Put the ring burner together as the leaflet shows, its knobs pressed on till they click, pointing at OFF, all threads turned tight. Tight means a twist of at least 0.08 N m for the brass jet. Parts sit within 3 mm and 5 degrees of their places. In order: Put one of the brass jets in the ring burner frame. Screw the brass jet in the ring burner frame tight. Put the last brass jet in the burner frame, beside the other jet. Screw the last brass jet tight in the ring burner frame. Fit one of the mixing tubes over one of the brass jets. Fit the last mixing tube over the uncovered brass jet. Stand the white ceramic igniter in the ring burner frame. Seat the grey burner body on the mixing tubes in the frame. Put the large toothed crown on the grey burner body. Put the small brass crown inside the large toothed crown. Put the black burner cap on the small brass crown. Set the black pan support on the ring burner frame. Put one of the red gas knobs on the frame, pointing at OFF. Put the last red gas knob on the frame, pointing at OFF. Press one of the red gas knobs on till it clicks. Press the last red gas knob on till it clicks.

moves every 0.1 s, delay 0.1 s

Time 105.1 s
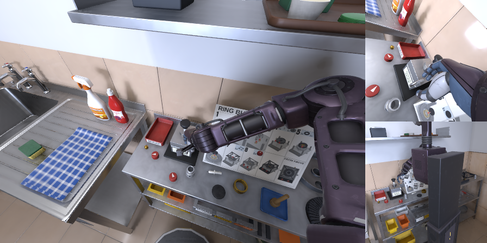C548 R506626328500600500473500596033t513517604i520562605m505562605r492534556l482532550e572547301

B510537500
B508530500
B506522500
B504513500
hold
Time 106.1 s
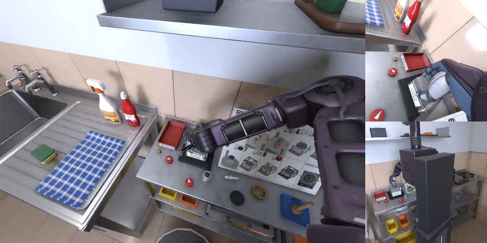C548 R506626328500600500473500596033t513517604i520562605m505562605r492534556l482532550e571547302

R487503505500494500500
R477506511500489500500
R466509516500483500500
R460511520500481500500e469502511
R458512521500479500500e464501511
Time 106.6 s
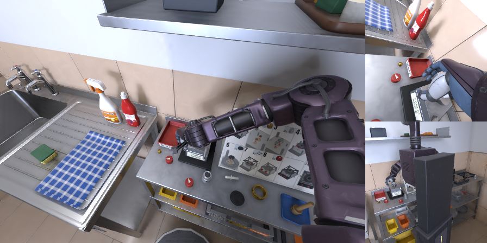C548 R497628333500600499458501591033t513517604i520562605m505562605r492534556l482532550e566549304

R458512521501479500500e463508510
R458512520501479500500e466515508
R460514519500480500500e467519506
R463515518500480500500e468521504
R466518516500479500500e468522502
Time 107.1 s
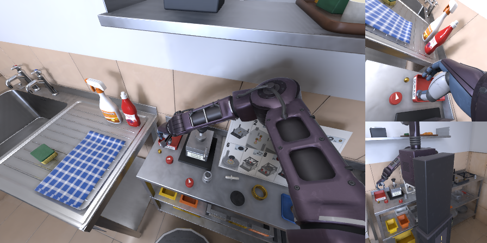C548 R478635343501600499430501572033t513517604i520562605m505562605r492534556l482532550e549553308

R472523513501479501500e474532500
R478529511501479501500e481543496
R487536507501479501500e488555492
R494541503501480500500
R499540500501484500500
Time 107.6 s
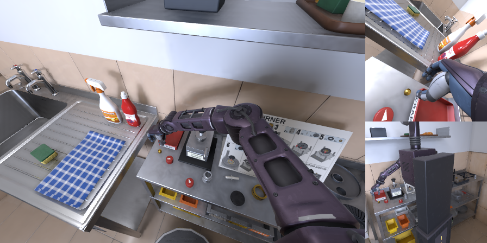C548 R468648348500600499411501545033t513517604i520562605m505562605r492534556l482532550e538569307

R500534498501488500500
R501521498
hold
hold
hold
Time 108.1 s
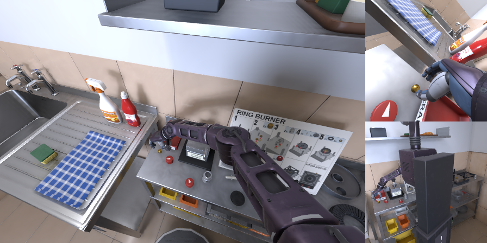C548 R468659348500600500405500532033t513517604i520562605m505562605r492534556l482532550e534585302

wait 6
R500499499
hold
hold
hold
R501509498
R502518497e495520490
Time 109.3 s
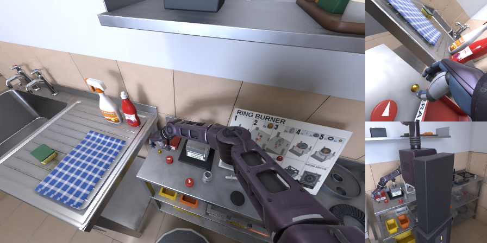C548 R468659348500600500405500532033t513517604i520562605m505562605r492534556l482532550e534585302

R501523497e490526486
R501521498e488523487
R500514499500500500500
hold
hold
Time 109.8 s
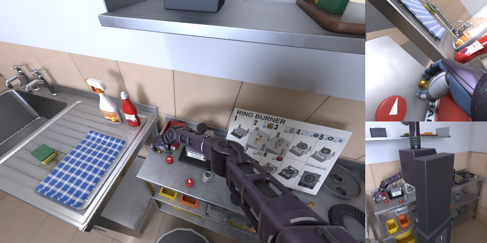C548 R469668348500600500405500532033t513517604i520562605m505562605r492534556l482532550e530594298

Rt500505500i500495500m500495500
hold
Ri500495500m500495500
Rt500504500i500495500m500495500
Rt500503500i500495500m500495500
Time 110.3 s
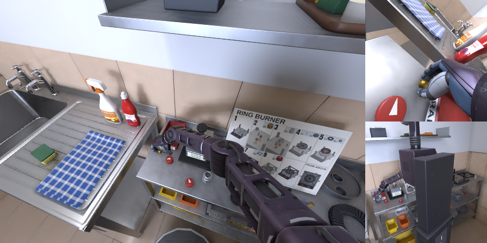C548 R469668348500600500405500532023t513521604i520557605m505557605r492534556l482532550e530594297

Rt500503500i500495500m500495500
Rt500503500i500495500m500495500
Rt500504500i500495500m500495500
Rt500499500i500495500m500497500
Rt500503499i499499499m500499499
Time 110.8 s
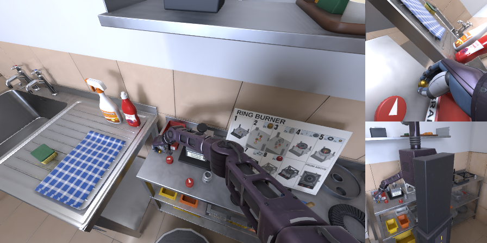C548 R469668348500600500405500532014t513524605i520551606m505551606r492534556l482532550e530594297

Rt501510497i499497498m500497498r500500498l500501499
Rt501516495i499496498m500495497l501500498
Rt501516495i499494498m500494497r500500497
Rt501514496i499493498m500493497l501500498
Rr500500498l500500498
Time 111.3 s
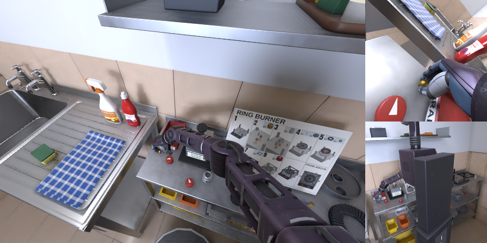C548 R469668348500600500405500532012t513526604i520551605m505551605r492534553l483533548e530594297

Rr500500498l500500498
Rr500500498l500500498
hold
R500492499r500500498l500501498
R500479498
R505465492500498500500
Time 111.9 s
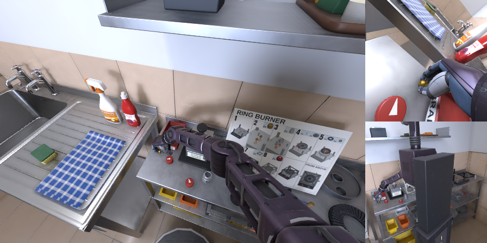C548 R469667348500600500405500532012t513526604i520550605m506551605r492533550l482533545e530594298

R513457482500495500500r500501498l500501499
R521455472500493500500e555465513
R524455467500493500500e552464509
R526456466499493500500e548466504
R528457468499492500500r499501499l500501500e547469498
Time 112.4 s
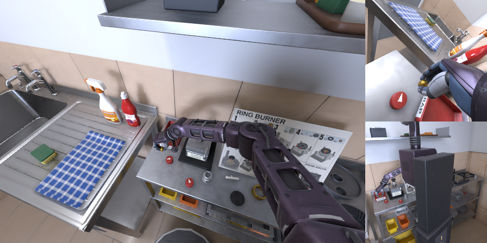C548 R475649340500600501403500525012t513526604i520550605m506551605r492534548l482534543e551580303

R534460470499491500500e547473493
R540466474499491500500e547477488
R548473479499491500500
R553480486499491500500
R556486491500491500500
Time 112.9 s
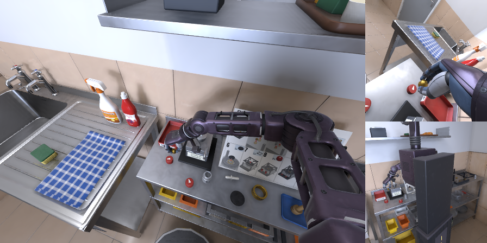C548 R492632327500600500401500513012t513526604i520550605m506551605r491535547l482535543e573568300

R558491494500492499500
R558494495500492499500
R559494495499492499500e534495471
R557494496499492500500e530494472
R554494496500493500500
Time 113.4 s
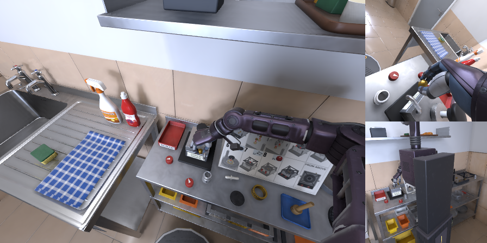C548 R517628324500600501400500501012t513526604i520550605m506551605r491535547l482535543e592566286

R545495497500494500500
R533496497500495500500
R520498498
R508499499
hold
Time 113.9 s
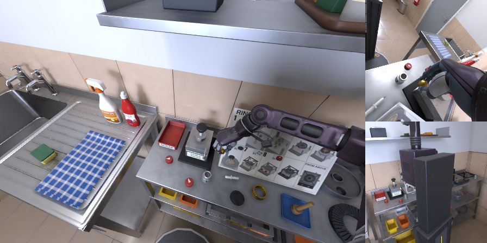C548 R539625322499600500400499490012t513526604i520550605m506551605r491535547l482535543e601565277

hold
R499500500500500499500
hold
B500498500
B499494498
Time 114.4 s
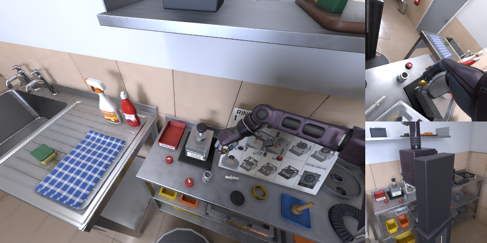C548 R540625322500600500400500490012t513526604i520550605m506551605r491535547l482535543e601565276

B498488496
B497481494
B497474493
B496468491
B495463489
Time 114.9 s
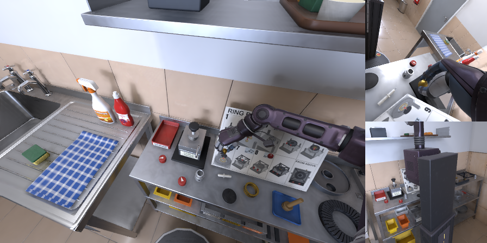C548 R541625322500600500400500490012t513526604i520550605m506551605r491535547l482535543e602565276

B494458487
B493453486
R499499498 B493448485
B492444484
B492441482
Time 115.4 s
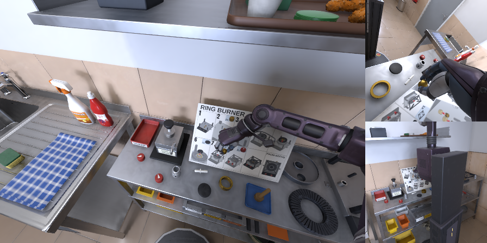C548 R541625322500600500400500490012t513526604i520550605m506551605r491535547l482535543e598565277

B491439482
B491436481
B490435481
B490436481
B491436481
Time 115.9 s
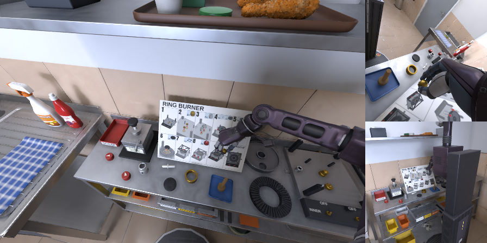C548 R540625322500600500400500490012t513526604i520550605m506551605r491535547l482535543e597565277

B491437481
B491438481
B491440482
B492443483
B492447484
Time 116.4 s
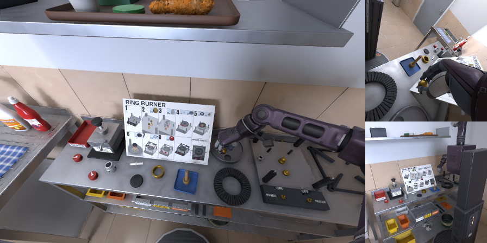C548 R540625322500600500400500490012t513526604i520550605m506551605r491535547l482535543e597565278

B493451486
B494455487
B495461489
B495467490
B496473492
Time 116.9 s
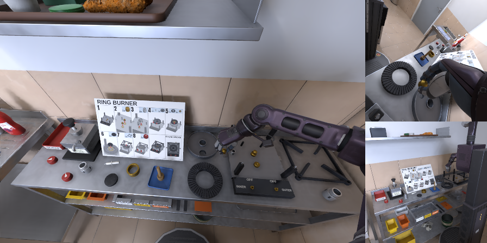C548 R539625322500600500400500490012t513526604i520550605m506551605r491535547l482535543e598565277

B497479493
B498486496
B499492498
hold
hold
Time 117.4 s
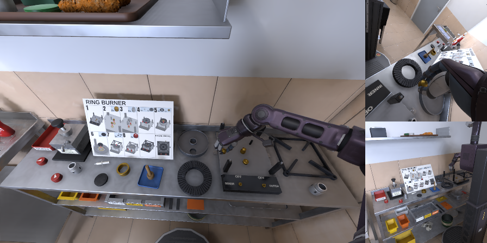C548 R539625322500600500400500490012t513526604i520550605m506551605r491535547l482535543e600565277

hold
hold
hold
hold
hold
